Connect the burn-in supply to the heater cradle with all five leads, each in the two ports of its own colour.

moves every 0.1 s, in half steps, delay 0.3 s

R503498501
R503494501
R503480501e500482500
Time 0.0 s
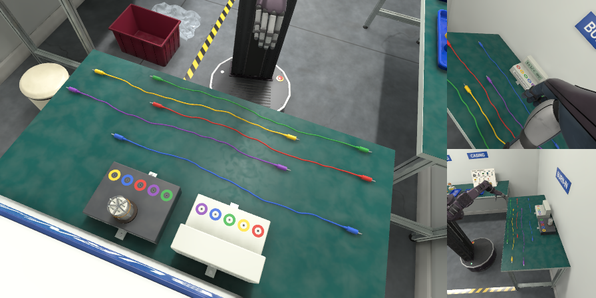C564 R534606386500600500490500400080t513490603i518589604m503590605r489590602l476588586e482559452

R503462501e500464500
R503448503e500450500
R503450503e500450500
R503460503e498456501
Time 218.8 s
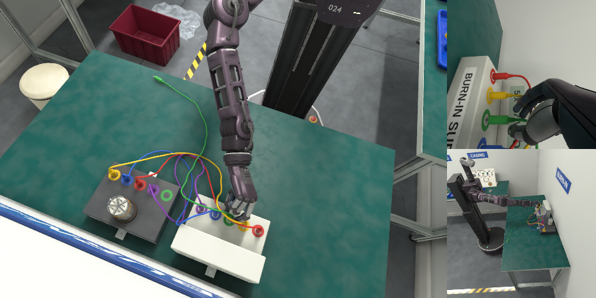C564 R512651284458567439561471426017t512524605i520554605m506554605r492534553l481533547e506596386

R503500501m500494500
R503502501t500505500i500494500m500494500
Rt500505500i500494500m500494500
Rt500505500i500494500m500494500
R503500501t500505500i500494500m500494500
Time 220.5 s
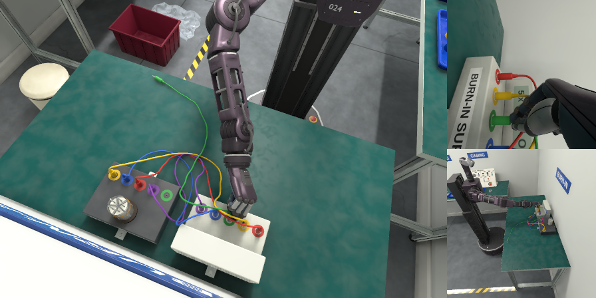C564 R512653284458567438560470426000t510534605i520539604m506544607r492534552l482533547e506600385

hold
Rt505516494i498494497m499490495r500500499
R496526497t504515495i498495498r500500498l500500499
R496512497t504509497i499497499m499493497
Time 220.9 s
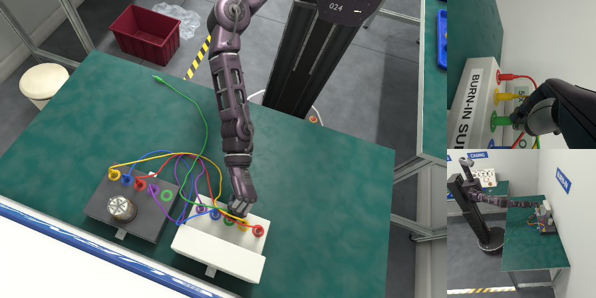C564 R512653284458566438560469426000t509534605i520539605m505544606r492535551l482534546e507602386

R496500497r500500499
R496492497t504510497m500492497
R499490498t504511496i498496498l500501499
R500488500t504510497r500501499
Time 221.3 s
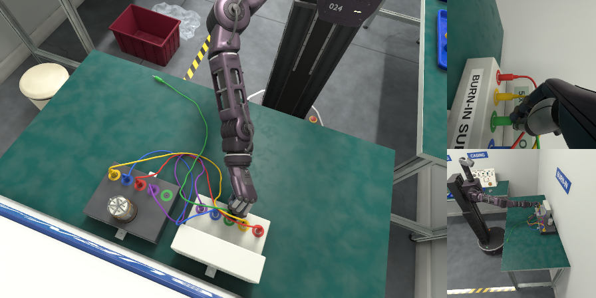C564 R512654284458567438560470426000t509534605i520540605m504544606r492535550l482534545e506601386

Rt503510497i499497499
R500490500t503508497i499498499m500493496
Rt502508498m500494497
Rr500500501l501499501
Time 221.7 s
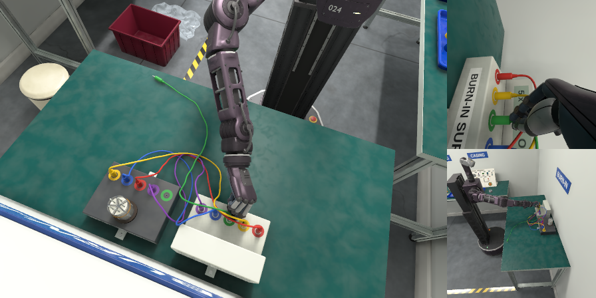C564 R512653284459568439561471426000t510534605i520540605m505544607r492535549l482534544e506598386

Rt502509497m499493496
Rt502509497
R501494502t502505498i501503501m500497497r500499501l500500501
R501496502t502497499i502510502m500505498r500499504l500499502
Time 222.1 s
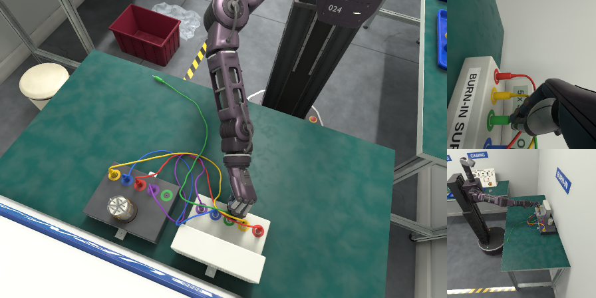C564 R512652284459568439561471426000t511533605i519538604m506544607r492536549l482534545e506598386

R501498502t502492499i501512501m500509498l500499505
R503496501t501491500i501515501m499509498l500499504
R507490505i501515499m499507498r500500502l500500503
R511484512i500512499m499505499
R516468528t500499500i500504500m500504500r500500501
R517450543i500499501r500500501
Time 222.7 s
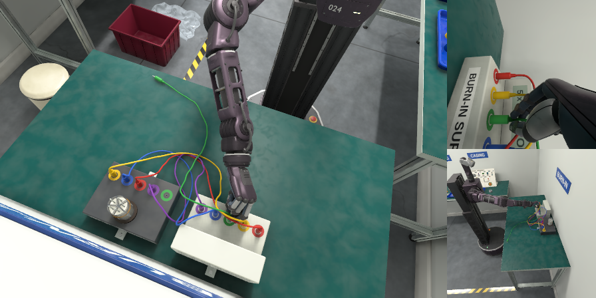C564 R512652284458568439560471426008t513528604i520546605m505551605r492535553l482533549e506598386

R511428557495506498500m501500501e462426539
R498416571490512494500m500498501r500499501e449434559
R475420589487520491500e435458584
R453436602485522488500m500498500e429482603
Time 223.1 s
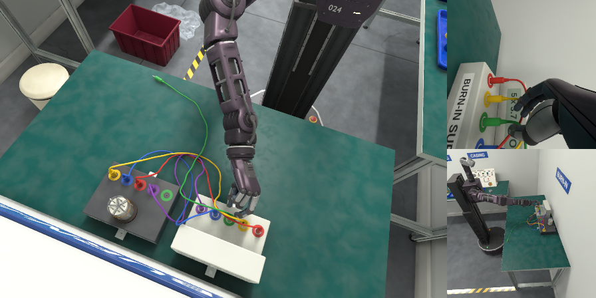C564 R514647288458567439560471426019t512525604i520556605m505557604r492534554l482533550e503591388

R438464612484524486500e431506613
R430486614485524483500e438524621
R427500617488524481500e445542631
R424504617492522479500e457540633
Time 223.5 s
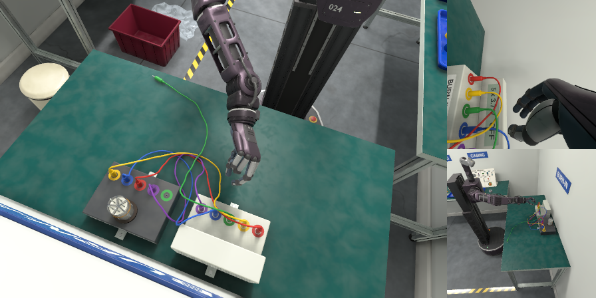C564 R510632303455565439551462423017t512525604i520554606m505555605r492534555l482533550e491582402

R424506617496522479500e472530635
R423506615500522478500e483520634
R425506614504522473500
R423506615508520471500
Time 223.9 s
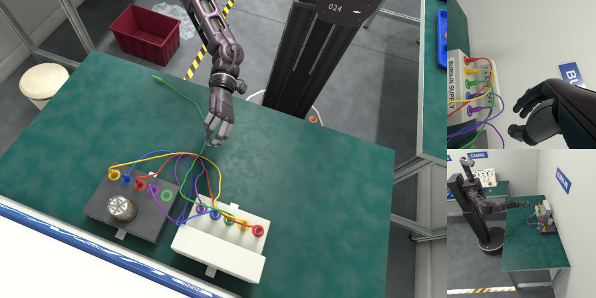C564 R496631325454565440533450420017t512525604i520554606m505554605r492534555l482533550e481587426

R423504613514520470500
R423506613519520470500
R423504610522522469500
R423506610526522467500e528494587
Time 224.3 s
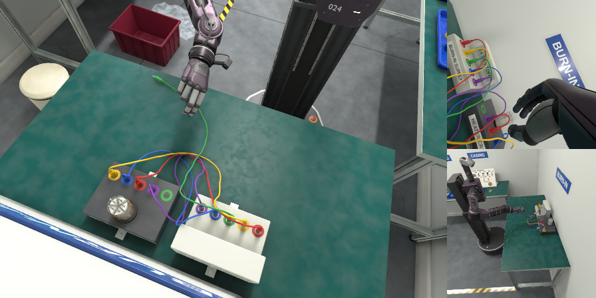C564 R482633347458574448513448416017t512525604i520554606m505554605r492534555l482533550e479591451

R423506608532524466500e524482566
R423512608536524464500
R429528603538524465500
R433548599539522467500
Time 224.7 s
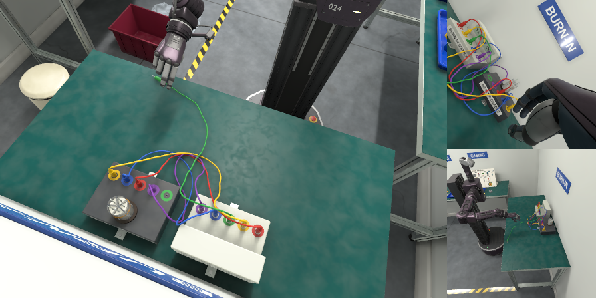C564 R467634369468588464491459409017t512525604i520554606m505554605r492534555l482533550e484592472

R443572587533520472500
R451590576526516480500
R465592560e496512496
R474582547e497512495
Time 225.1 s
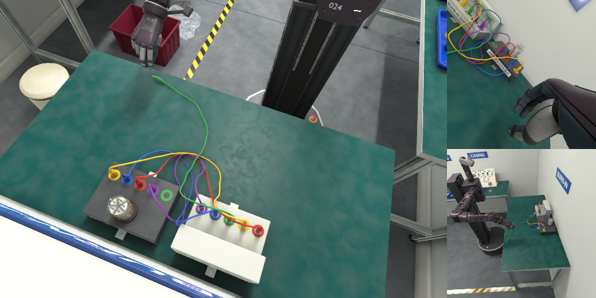C564 R453639390486598490470486406017t512525604i520554606m505554605r492534555l482533550e487588479

R483564533e495512494
R488546522e495504494
R496524509500500500500
R501508502
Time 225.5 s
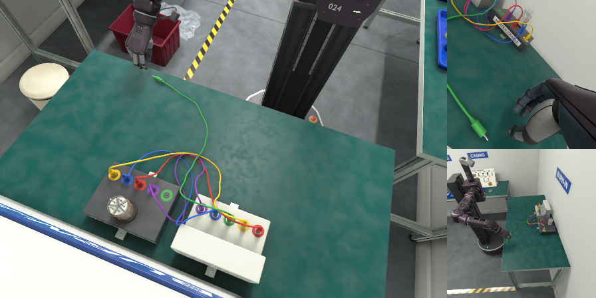C564 R445656403494600501463499407017t512525604i520554606m505554605r492534555l482533550e487589478

hold
hold
hold
hold
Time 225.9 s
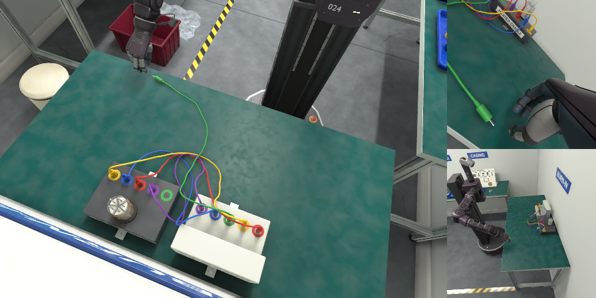C564 R443662406494600501463499407017t512525604i520554606m505554605r492534555l482533550e486589477

R503500496
hold
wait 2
R512504496502506499500
R522510491502512499500
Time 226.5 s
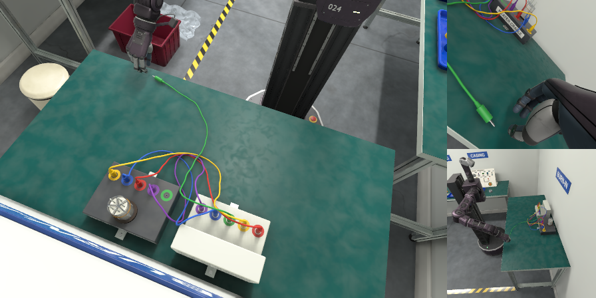C564 R444662406494600502463499407017t512525604i520554606m505554605r492534555l482533550e486589477

R534516487502516499500
R538518486500518500500
R538526486500520500500
R534532487500520500500
